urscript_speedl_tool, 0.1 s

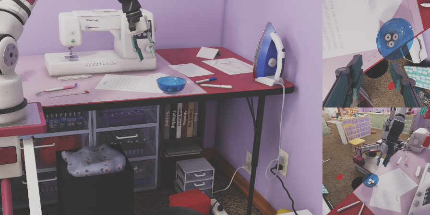R -44 453 1786, 32 94 -8, 93 -33 -18, 45. Camera 1366, 1 35 94, 100 -3 0

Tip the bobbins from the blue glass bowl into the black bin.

speedl(in_tool([0.058, 0.016, 0.166, 0.00, 0.00, 0.00]), a=5)
rq_move(159)
